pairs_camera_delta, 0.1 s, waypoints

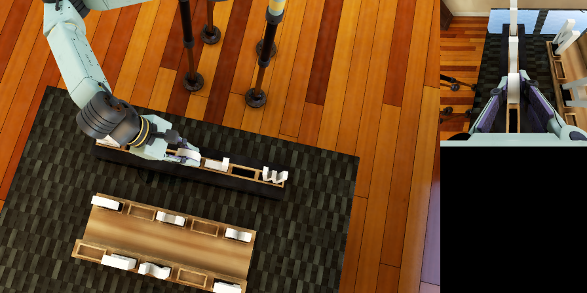R -70 20 929, 63 32 71, -23 95 -23, 19. Base. Camera 1745, 1 -24 -97

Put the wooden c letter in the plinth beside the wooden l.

position x=+0 y=+0 z=+1 rotation rx=+0.4 ry=-0.3 rz=+0.1 grip=+10 | base forward=-1 left=+1 turn_left=+0.0
